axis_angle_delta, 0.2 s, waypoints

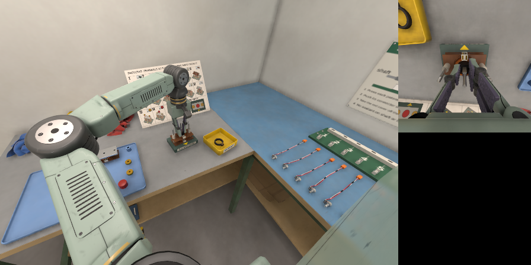R 722 -245 879, 0 0 -100, -3 100 0, 17. Base. Camera 228 -44 1319, 65 -39 -65, -52 -86 0

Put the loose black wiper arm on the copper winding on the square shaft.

position: 0.0 0.0 0.0; rotation: 0.25 0.15 0.96 0.7; gripper: 2.6
base: 0.0 0.0 0.0
